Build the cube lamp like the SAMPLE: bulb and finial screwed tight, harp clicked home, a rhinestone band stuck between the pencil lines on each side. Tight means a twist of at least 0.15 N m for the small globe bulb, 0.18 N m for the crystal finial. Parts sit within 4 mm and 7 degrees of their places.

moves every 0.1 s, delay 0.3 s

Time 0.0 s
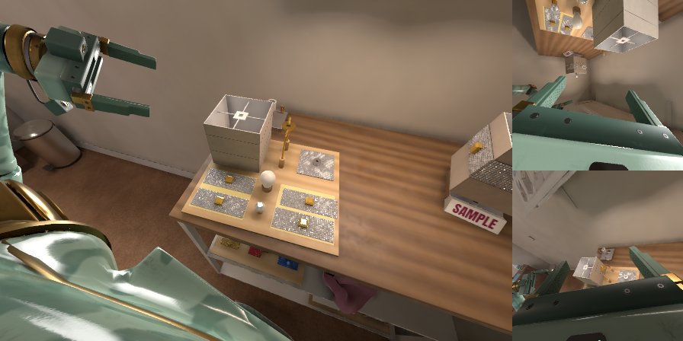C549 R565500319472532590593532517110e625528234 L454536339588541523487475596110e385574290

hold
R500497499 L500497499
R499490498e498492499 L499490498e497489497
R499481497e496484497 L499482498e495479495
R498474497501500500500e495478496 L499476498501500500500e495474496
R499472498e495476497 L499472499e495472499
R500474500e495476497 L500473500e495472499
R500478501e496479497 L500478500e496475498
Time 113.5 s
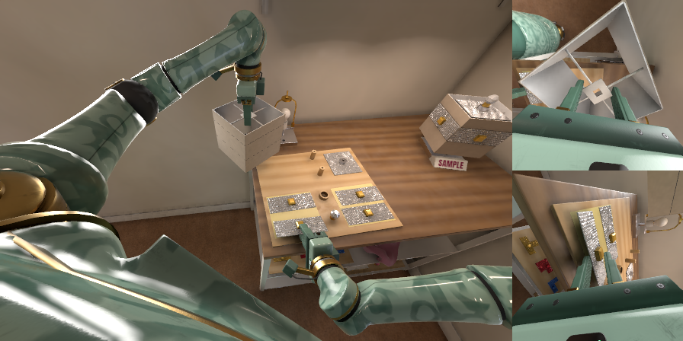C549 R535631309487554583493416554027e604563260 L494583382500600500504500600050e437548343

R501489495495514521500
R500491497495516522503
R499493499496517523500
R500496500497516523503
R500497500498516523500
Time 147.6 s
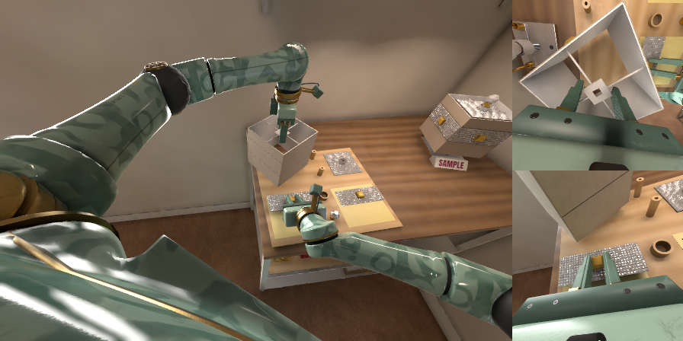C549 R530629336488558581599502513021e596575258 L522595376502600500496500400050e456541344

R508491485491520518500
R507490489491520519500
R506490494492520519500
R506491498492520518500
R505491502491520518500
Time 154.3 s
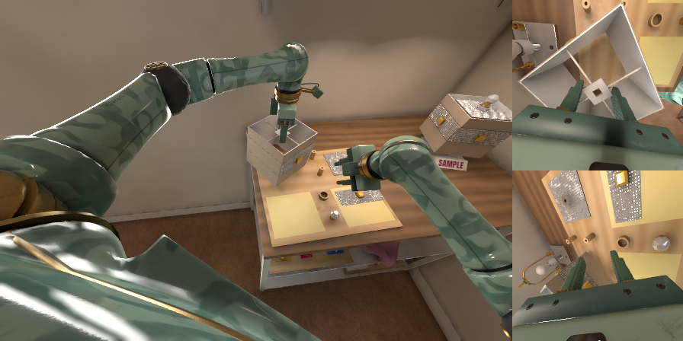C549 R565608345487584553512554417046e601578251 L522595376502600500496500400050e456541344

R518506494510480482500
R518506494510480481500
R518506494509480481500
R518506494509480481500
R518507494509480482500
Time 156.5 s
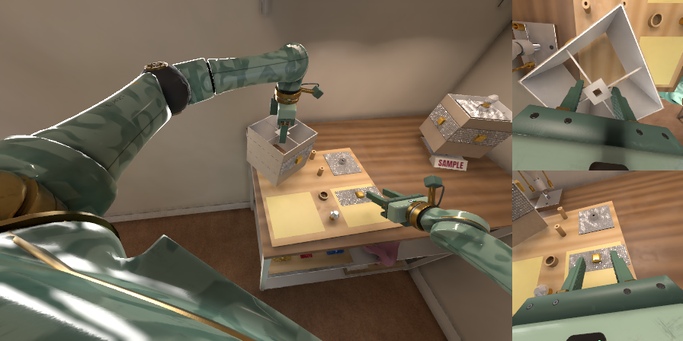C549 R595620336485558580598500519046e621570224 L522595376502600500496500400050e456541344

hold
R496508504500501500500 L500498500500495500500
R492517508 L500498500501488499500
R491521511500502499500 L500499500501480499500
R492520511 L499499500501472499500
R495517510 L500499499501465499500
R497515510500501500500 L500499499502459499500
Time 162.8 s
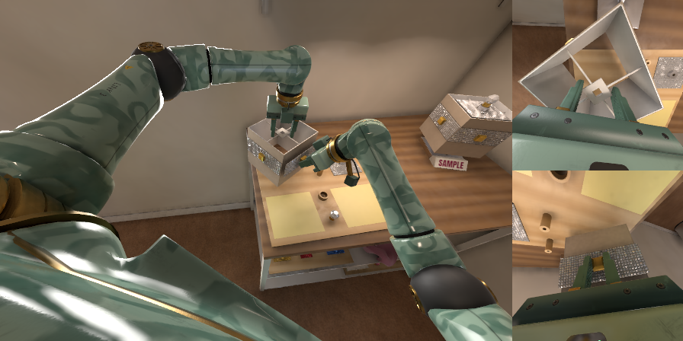C549 R539608356461581543425499433021e576582264 L522595377500600507600500495050e456534344

R495500504
R496499504
R496499502
hold
hold
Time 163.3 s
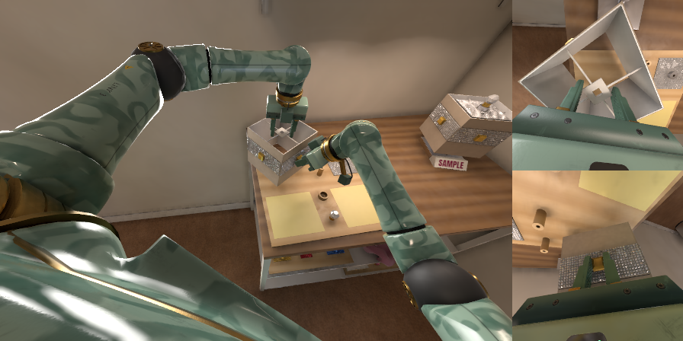C549 R536609359461581543425499433021e573581266 L521595377500600507600501495050e456534344

hold
R498499501500500500525
hold
hold
hold
hold
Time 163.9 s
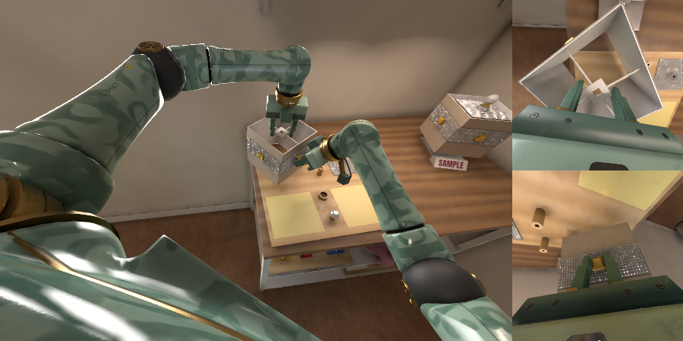C549 R536609359461581543425499433041e573581266 L521595377499600508600501495050e456533345

hold
R505497493
R511493486
R514485482
R516478481
R519479475
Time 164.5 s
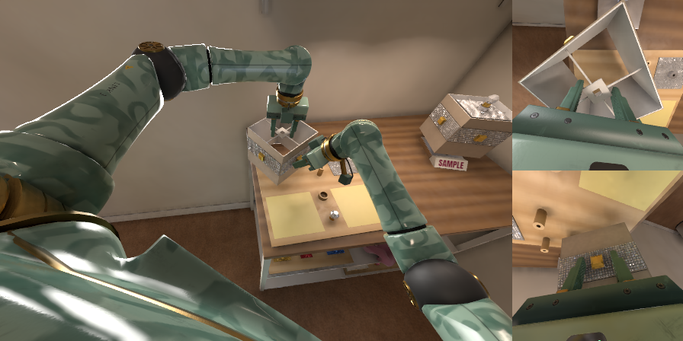C549 R538608358461581543425500434046e573581266 L522595377500600507600500495050e456534344

R523485466
R529493456499500500500
R533497449e531514459
R535499446
R535499445
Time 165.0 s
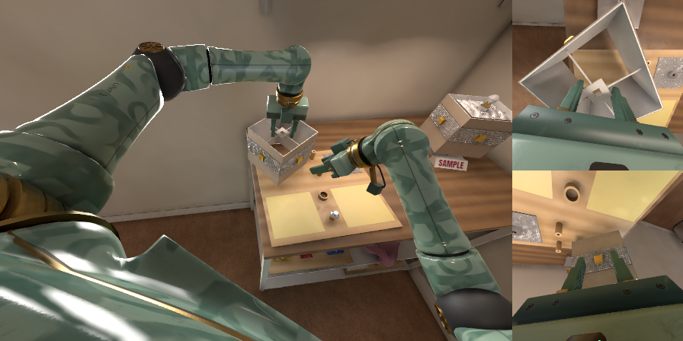C549 R548600343461581544425500434046e585585258 L522595377500600507600500495050e456534344

R534499445
R533499447e527500447
R529499453e521499451
R524499461e517496458
R518500472e512495469
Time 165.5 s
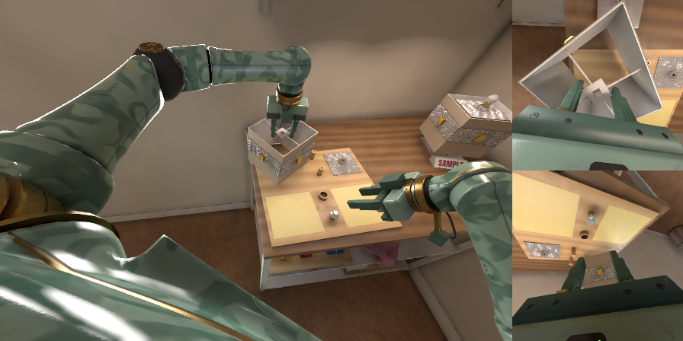C549 R566599315461581544425500434046e602589233 L522595377500600507600500495050e456534345

R512500482
R506500490
R501499496500500500500
hold
hold
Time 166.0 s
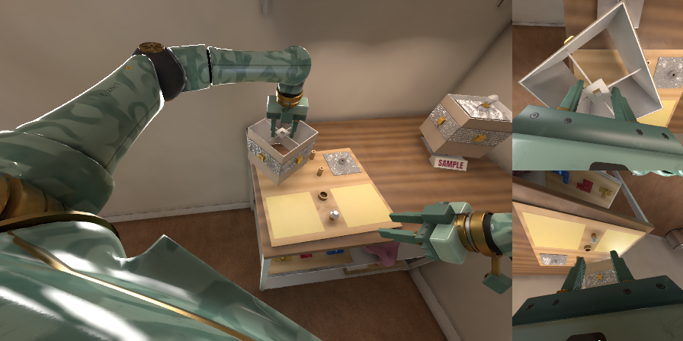C549 R576599300461582543425499434046e610588214 L522595377500600507600500495050e456534345

R500500500
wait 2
L499499500500499500500 B500501499
L498499500 B500502497
L497499500500499500500 B499503495
L496498499500499500500 B499503494
L495498499500499500500 B499504493
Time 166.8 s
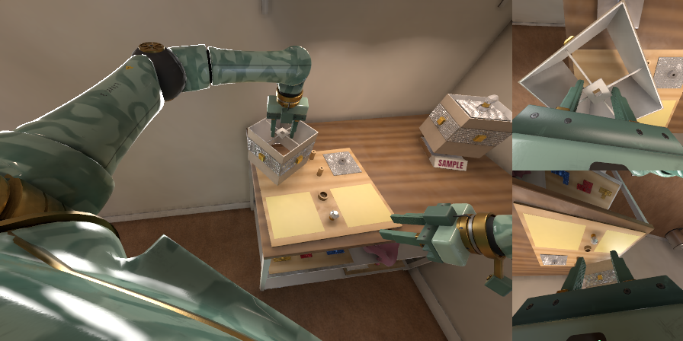C549 R577599299461581543425499434046e610588213 L522595377500600507600500496050e456534345

L495498500500498500500 B499505491
L494499500500498500500 B499506489
L493499499500498500500 B499507488
L493499499500497500500 B499508487
L492498500500497500500 B498508486
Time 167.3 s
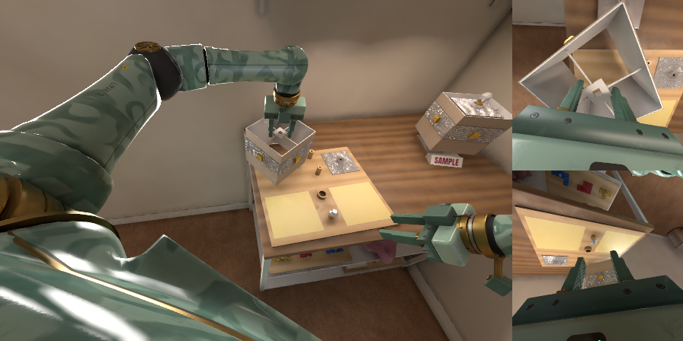C549 R577599299461581543425499434046e610588213 L520595377500600507600500498050e454534345

L491498500501497500500 B498509484
L491498499501496500500 B498510483
L490499498500496500500 B498510482
L489499499499496500500 B498511481
L489499498500496500500 B498512480
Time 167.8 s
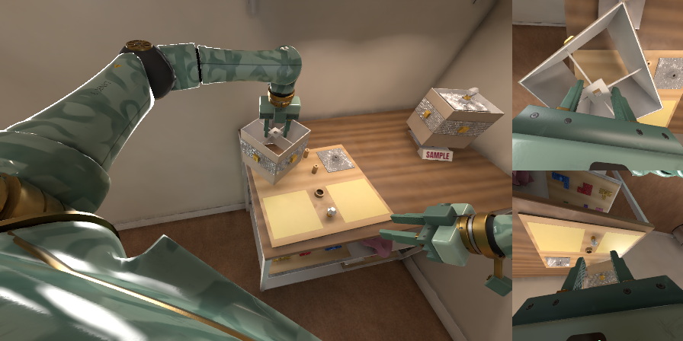C549 R577599299461581543425499434046e610588213 L516595377499600507600500503050e450533345

L489499498500496500500 B498512479
L488499498500496500500 B498512478
L488498498500496500500 B498513478
L488498498500495500500 B497513477
L487498498500495500500 B497513476
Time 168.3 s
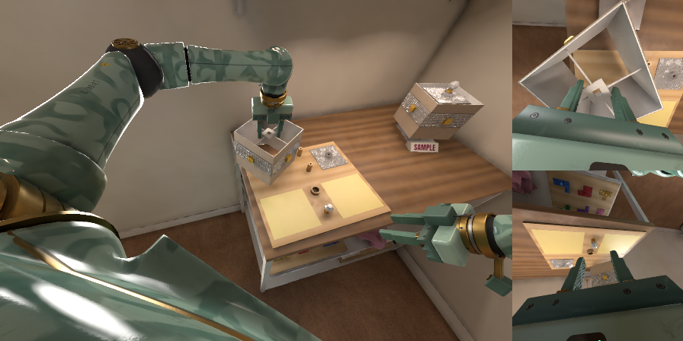C549 R577599299461581543425499434046e610588213 L510595376499600507599500511050e445532345

L488498497500495500500 B498514476
L487498497500495500500 B498515475
L487500497500495500500 B497514475
L486499497500495500500 B497514475
L487498496500496500500 B497514476
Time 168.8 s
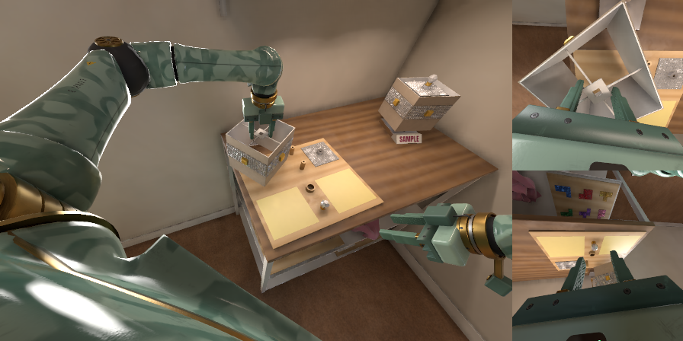C549 R577599300461581543425499434046e610588213 L504595375498600507598500520050e439532345

L487498496500495500500 B498514475
L487499496500495500500 B498514475
L488499496500495500500 B498514476
L488499495500495500500 B497514476
L488498495500496500500 B497514476
